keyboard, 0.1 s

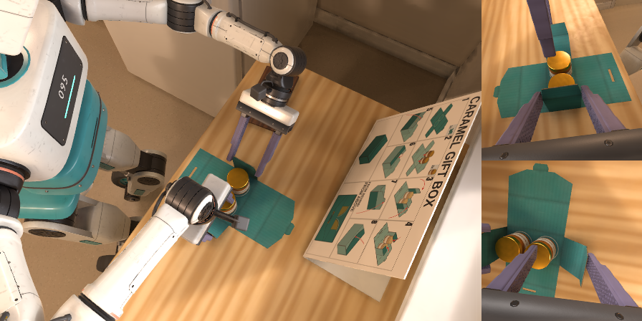R -78 853 225, 9 98 15, -51 17 -84, 84. L -14 852 357, -36 72 -59, -85 0 52, 68. Base. Camera 925, -3 92 39, 100 3 0

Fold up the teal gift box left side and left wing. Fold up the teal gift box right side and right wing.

R> d6 r5 w9 z35 L> x2
